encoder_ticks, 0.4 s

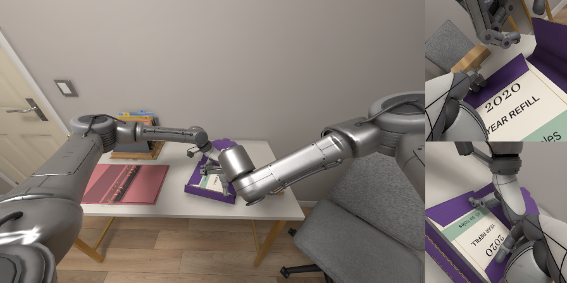R joints 99 33 -101 129 52 -74 116, 501 63 85, -9 -1 -100, 98 19 -9, 26, tips 14 17 123, 18 71 123, 7 47 75, -11 44 68. L joints 75 54 -82 100 110 -45 -43, 620 114 13, 1 0 -100, 3 100 0, 104, tips 6 40 114, 25 -142 112, 6 -143 112, -11 -143 108. Torso joints 641. Base. Camera 140 23 557, 79 19 -58, 24 -97 0
3170,2422,903,3518,2635,1209,3373,26,14,17,123,18,71,123,7,47,75,-11,44,68,2901,2661,1115,3190,3301,1532,1564,104,6,40,114,25,-142,112,6,-143,112,-11,-143,108,641,0,0,2048

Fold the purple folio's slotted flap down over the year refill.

3136,2477,862,3593,2423,1242,3313,31,14,16,125,17,79,123,7,47,79,-11,44,71,2900,2656,1110,3185,3297,1530,1567,104,6,38,115,24,-142,112,6,-138,116,-11,-143,108,641,0,0,2048
